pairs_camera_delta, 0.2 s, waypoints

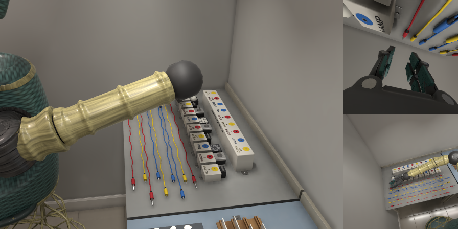R -12 -140 1657, -17 -2 98, -98 9 -17, 40. Base. Camera 810, 1 -86 -51

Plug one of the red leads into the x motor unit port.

position x=-1 y=+8 z=+22 rotation rx=+3.7 ry=+5.4 rz=+3.7 | base forward=+0 left=+0 turn_left=+0.0
